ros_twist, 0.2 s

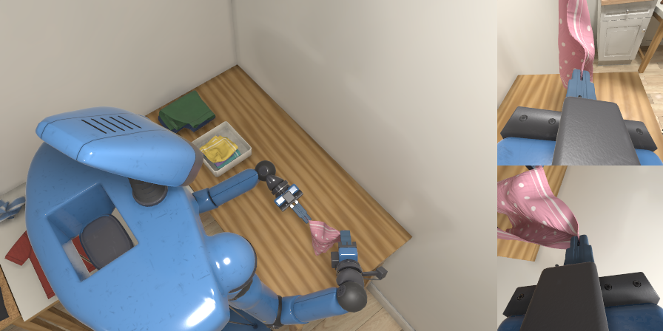R 444 -273 1188, 62 67 -41, 17 39 90, 2. L 443 -116 1034, 7 -96 -27, -96 1 -28, 2. Base. Camera -26 -515 2378, 28 44 -85, 80 -60 -5

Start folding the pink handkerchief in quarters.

right_twist: {linear: {x: -0.040, y: -0.061, z: -0.050}, angular: {x: 0.13, y: 0.17, z: -0.27}}
right_gripper: {position: 0.005}
left_twist: {linear: {x: -0.029, y: 0.003, z: 0.021}, angular: {x: 0.41, y: -0.27, z: 0.19}}
left_gripper: {position: 0.000}
cmd_vel: {linear: {x: 0.000, y: 0.000}, angular: {z: 0.00}}
